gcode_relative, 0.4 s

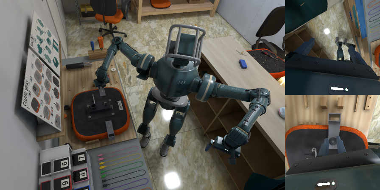R 166 -524 148, -16 -24 -96, -82 57 0, 25. L 449 366 385, 0 0 -100, 0 -100 0, 110. Base. Camera 947 90 1277, -59 -20 -78, -40 91 7

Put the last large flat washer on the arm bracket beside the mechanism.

T1 G91 G1 X-0.2 Y0.5 Z-25.2 A0.4 B-0.3 C-0.1 S15.0
